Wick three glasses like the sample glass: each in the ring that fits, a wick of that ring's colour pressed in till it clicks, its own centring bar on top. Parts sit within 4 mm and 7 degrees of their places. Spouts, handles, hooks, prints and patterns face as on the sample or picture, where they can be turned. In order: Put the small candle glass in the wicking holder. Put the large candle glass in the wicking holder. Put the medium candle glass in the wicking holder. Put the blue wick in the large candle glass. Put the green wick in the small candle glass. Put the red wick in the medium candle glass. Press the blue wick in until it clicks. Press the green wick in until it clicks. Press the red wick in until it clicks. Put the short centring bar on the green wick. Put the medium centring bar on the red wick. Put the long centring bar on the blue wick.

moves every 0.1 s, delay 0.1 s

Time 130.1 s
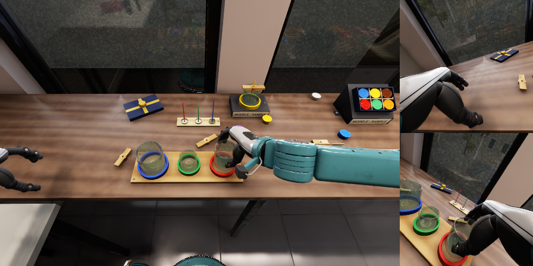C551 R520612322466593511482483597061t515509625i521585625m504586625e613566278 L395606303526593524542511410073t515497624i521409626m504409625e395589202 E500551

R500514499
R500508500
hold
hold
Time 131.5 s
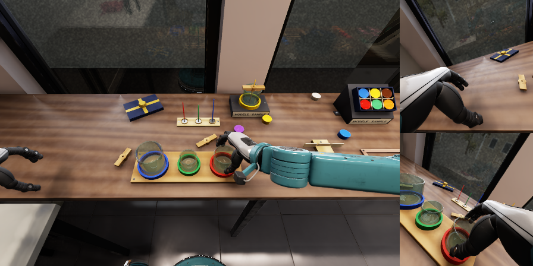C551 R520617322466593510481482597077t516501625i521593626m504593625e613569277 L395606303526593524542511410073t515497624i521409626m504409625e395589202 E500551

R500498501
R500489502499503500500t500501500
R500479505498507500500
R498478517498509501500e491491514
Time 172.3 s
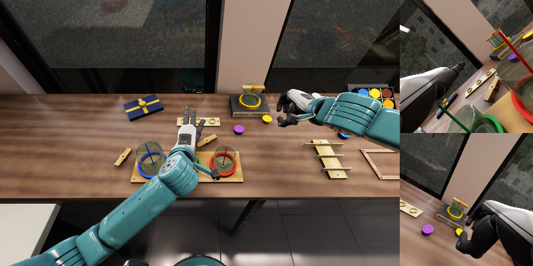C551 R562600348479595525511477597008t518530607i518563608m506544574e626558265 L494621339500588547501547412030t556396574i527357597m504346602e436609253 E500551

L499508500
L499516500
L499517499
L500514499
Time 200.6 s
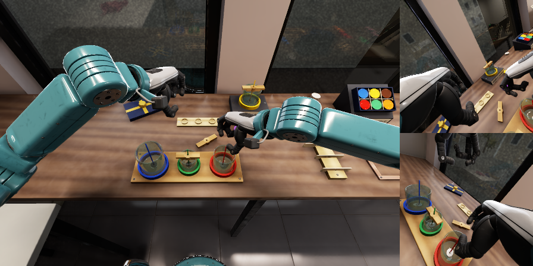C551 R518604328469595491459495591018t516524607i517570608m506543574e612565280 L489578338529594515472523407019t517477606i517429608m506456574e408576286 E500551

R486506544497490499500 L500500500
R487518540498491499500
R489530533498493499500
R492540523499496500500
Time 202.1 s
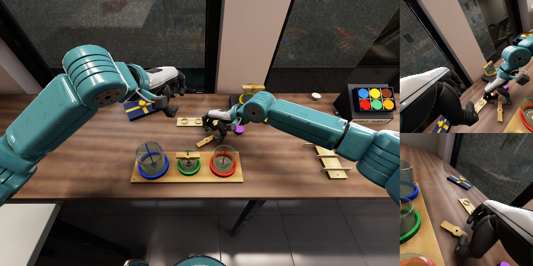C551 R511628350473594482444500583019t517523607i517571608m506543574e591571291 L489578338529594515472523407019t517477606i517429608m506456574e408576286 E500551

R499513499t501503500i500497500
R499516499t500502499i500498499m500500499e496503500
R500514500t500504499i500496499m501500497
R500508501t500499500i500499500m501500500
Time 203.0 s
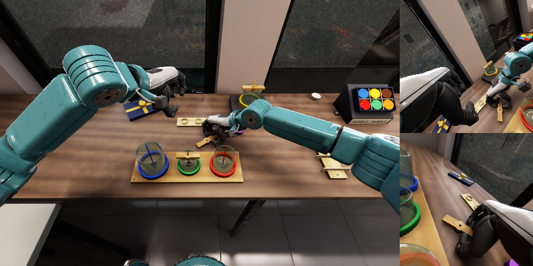C551 R510634350473594482444500583013t517527606i517566608m506543574e589573291 L489578338529594515472523407019t517477606i517429608m506456574e408576286 E500551

Ri501495500m500500501
Rt500503501i500496501
Ri500495500
Rt500499500i500499500
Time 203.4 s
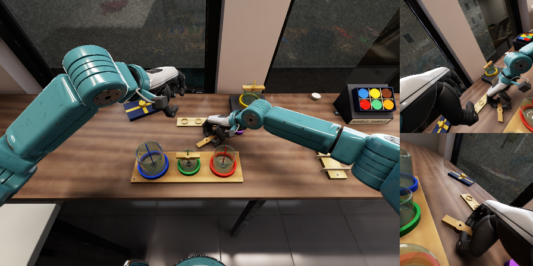C551 R510634350473594482444500583007t517530606i518561608m506543574e589573291 L489578338529594515472523407019t517477606i517429608m506456574e408576286 E500551

Rt500500499i500498498m500500499
Rt501503498i501497497m500500497
Rt501505498i501495498
Rt500504498i501496498m500500497
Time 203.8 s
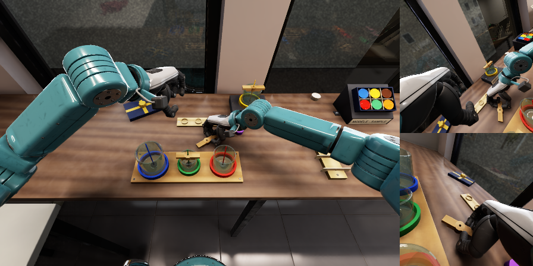C551 R510634350473595482444500583006t518531606i518560607m506543572e589573291 L489578338529594515472523407019t517477606i517429608m506456574e408576286 E500551

Rt500505498i501494498m500500497
Ri501493497m500500497
Rm500500497
Rm500500497
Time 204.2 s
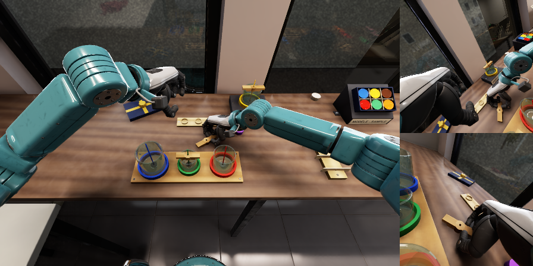C551 R510634350473594482444500583005t518532606i518561608m506543568e589573291 L489578338529594515472523407019t517477606i517429608m506456574e408576286 E500551

R500499500
R500492500m500500497
R500483500
R500474500
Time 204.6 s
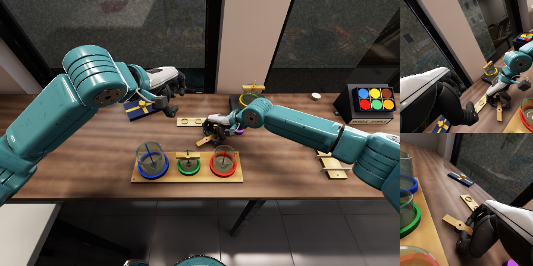C551 R510632350473594482444500583005t518532606i518561608m506543565e590573291 L489578338529594515472523407019t517477606i517429608m506456574e408576286 E500551

R500470500t499504498m500501498
R500474500
R500481500
R500490500
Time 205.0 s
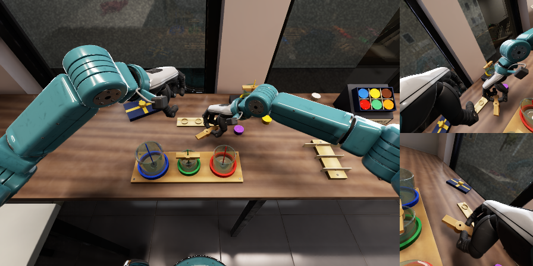C551 R510621350473595482444500583005t518532606i518561608m506544563e592568292 L489578338529594515472523407019t517477606i517429608m506456574e408576286 E500551

hold
hold
hold
R501491499500504500500
R502481497500508500500
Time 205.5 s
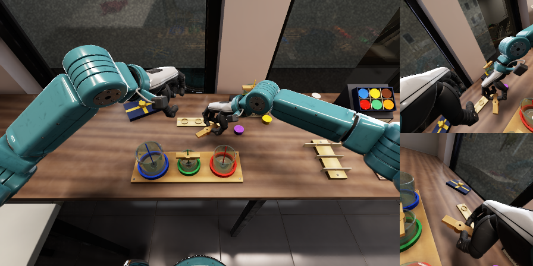C551 R510619350473595482444500583005t518532606i518561608m506544563e593567293 L489578338529594515472523407019t517477606i517429608m506456574e408576286 E500551

R504473492500512500500
R506470486500515500500
R510470479500517501500
R513473474500517501500
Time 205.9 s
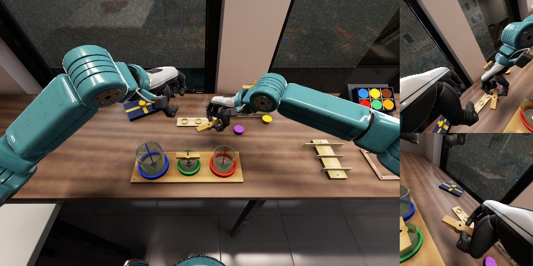C551 R512609347470595486459500591005t518532606i518561608m506544563e598564291 L489578338529594515472523407019t517477606i517429608m506456574e408576286 E500551

R514478470499516500500e520494489
R515483469499514500500e518494489
R515487468499514500500e516498488
R515491468499515501500e512501489
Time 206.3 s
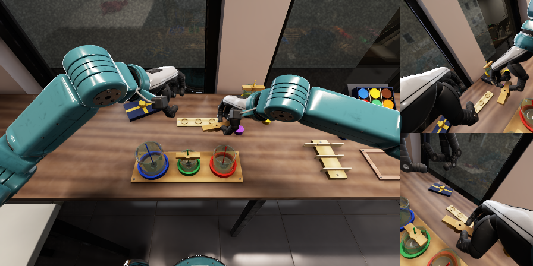C551 R518599335467594494481500598005t518532606i518561608m506544563e607562286 L489578338529594515472523407019t517477606i517429608m506456574e408576286 E500551

R511498475499513500500e508503492
R507505483499509500500e503505495
R504512489499505500500e503507494
R503516493
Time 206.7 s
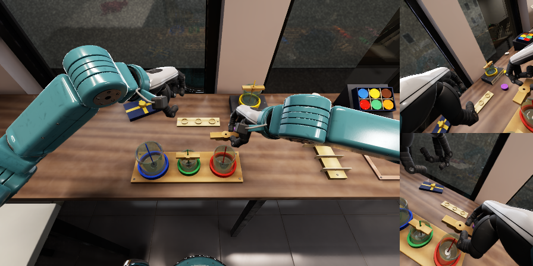C551 R522597325466594500499500600005t518532606i518561608m506544563e610563283 L489578338529594515472523407019t517477606i517429608m506456574e408576286 E500551

R502511497
hold
R500501500
hold
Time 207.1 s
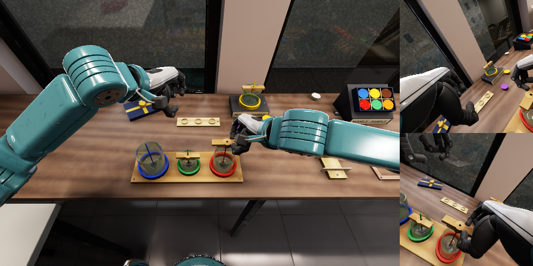C551 R524602322466594500502501600005t518532606i518561608m506544563e611566281 L489578338529594515472523407019t517477606i517429608m506456574e408576286 E500551

hold
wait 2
R500506500
R500512499
R500514499
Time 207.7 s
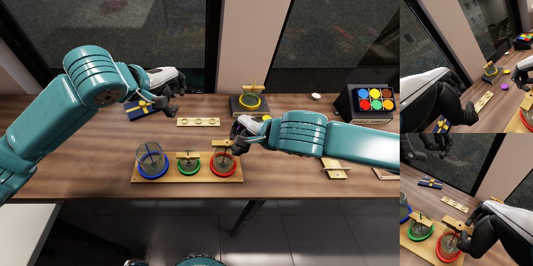C551 R524604322466594500501501600005t518532606i518561608m506544563e611566280 L489578338529594515472523407019t517477606i517429608m506456574e408576286 E500551

R500513500501500500500
R500516500
R500520500
R500518500
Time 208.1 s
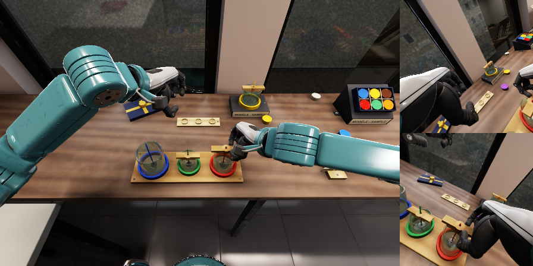C551 R524610322466594501501500600005t518532606i518561608m506544563e611569278 L489578338529594515472523407019t517477606i517429608m506456574e408576286 E500551

R500513500
R500506500
hold
hold
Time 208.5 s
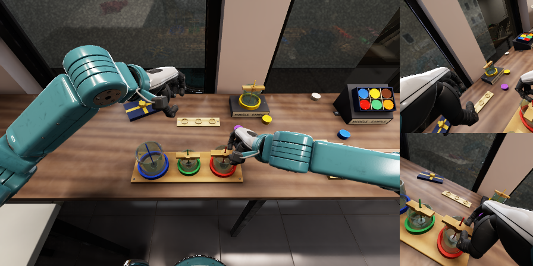C551 R524615322466594501501500600006t518532607i518561609m506544563e611572277 L489578338529594515472523407019t517477606i517429608m506456574e408576286 E500551

Rt500502499i501496499
Rt500501500i500499500
Rt500499500i500501500
Rt500498500i500502499
Rt500497501i500503500
Rt500496501i500503500
Rt499492500i499508500m500499504
Rt499494499m500500506
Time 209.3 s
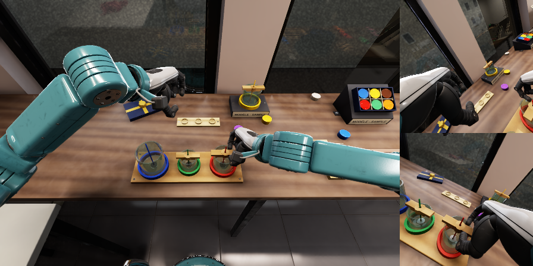C551 R524615322466594501501500600011t518528607i518565608m506544563e611572277 L489578338529594515472523407019t517477606i517429608m506456574e408576286 E500551

Rt499497499m500501507
Rm500500506
Rm500500505
Rm500499504
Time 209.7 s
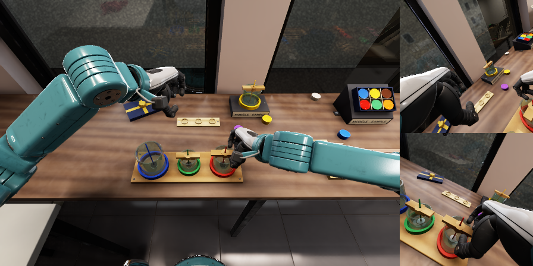C551 R524615322466594501501500600019t517523606i517571608m506544571e611572277 L489578338529594515472523407019t517477606i517429608m506456574e408576286 E500551

hold
hold
R500492500
R500484500e501490506
R500481500
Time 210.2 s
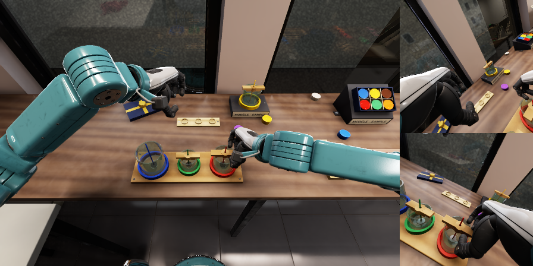C551 R524614322466594501501500600019t517523606i517571608m506543574e611571277 L489578338529594515472523407019t517477606i517429608m506456574e408576286 E500551

R500484500
R500491500
hold
hold
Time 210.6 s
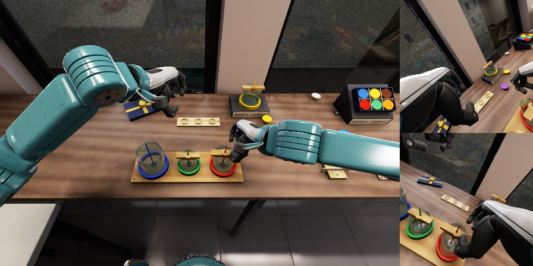C551 R524607322466594501502500600019t517523606i517571608m506543574e611568279 L489578338529594515472523407019t517477606i517429608m506456574e408576286 E500551

hold
B500496500
B500488500
B500478500
B500469500
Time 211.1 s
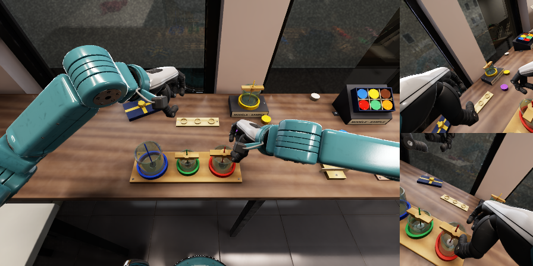C551 R524607322466594501501500600019t517523606i517571608m506543574e612568279 L489578338530594515472523407019t517477606i517429608m506456574e409576286 E500551

B500461501
B500455501
B500449500
B500443500
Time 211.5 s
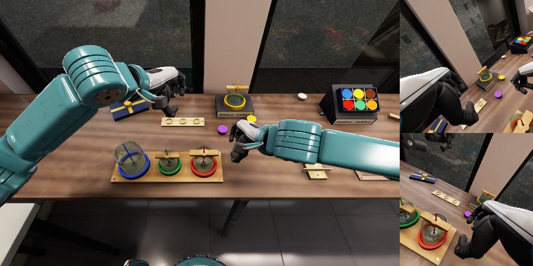C551 R524607322466594501501500600019t517523606i517571608m506543574e612568279 L489578338529594515472523407019t517477606i517429608m506456574e408576286 E500551

B500438501
B500435501
B500433500
B500432500
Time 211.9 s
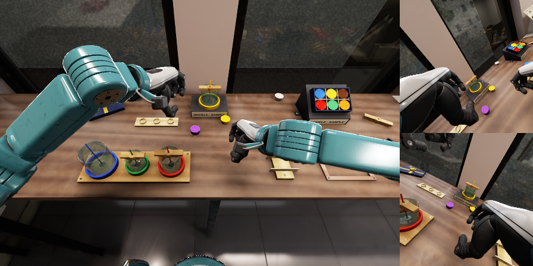C551 R524607322466594501501500600019t517523606i517571608m506543574e611568279 L489578338529594515472523407019t517477606i517429608m506456574e408576286 E500551

B500432501
B500434501
B500436501
B500439500
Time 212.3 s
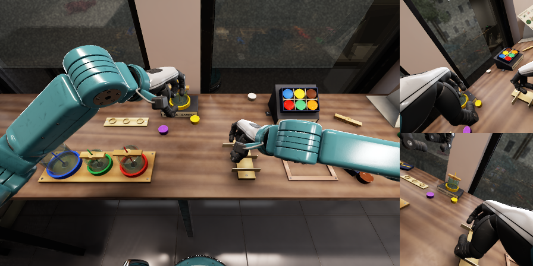C551 R524607322466594501501500600019t517523606i517571608m506543574e611568279 L488578338529594515472523407019t517477606i517429608m506456574e408576286 E500551

B500444500
B500449500
B500456501
B500463501
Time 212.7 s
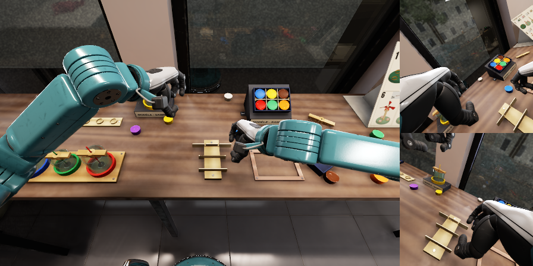C551 R524607322466594501501500600019t517523606i517571608m506543574e611568279 L488578338529595515472523407019t517477606i517429608m506456574e408576286 E500551

B500471500
B500479500
B500488500
hold
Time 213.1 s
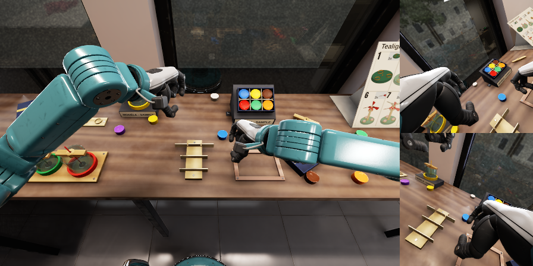C551 R523607322466594501501500600019t517523606i517571608m506543574e611568279 L488578338529595515472523407019t517477606i517429608m506456574e408576286 E500551

hold
hold
hold
hold
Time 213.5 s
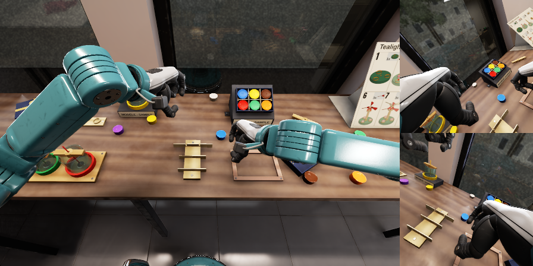C551 R524607322466594501501500600019t517523606i517571608m506543574e612568279 L489578338529594515472523407019t517477606i517429608m506456574e408576286 E500551

hold
hold
R513503508500503500500
R527505516500505500500
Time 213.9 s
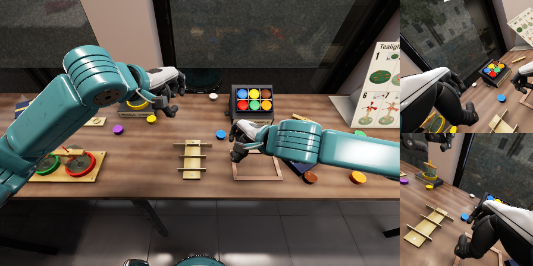C551 R524607323466594501502500600019t517523606i517571608m506543574e611568279 L489578338529594515472523407019t517477606i517429608m506456574e408576286 E500551

R538507523500507500500
R544509528500509500500
R546510529500510500500
R547509529500509500500e515489486
